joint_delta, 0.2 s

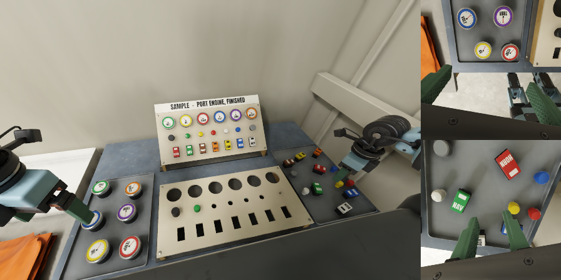R joints 83 92 -86 107 -94 76 -7, 333 -530 958, 1 0 -100, 40 -92 0, 35. L joints 97 62 -67 139 104 -104 64, 286 250 1120, -1 0 -100, -24 -97 1, 110. Torso joints 504. Base. Head -11 44. Camera 112 -16 1433, 71 -14 -69, -20 -98 0

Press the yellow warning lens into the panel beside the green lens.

R480499495432508474428500 L500500500500500500499500 B500500500 E500500
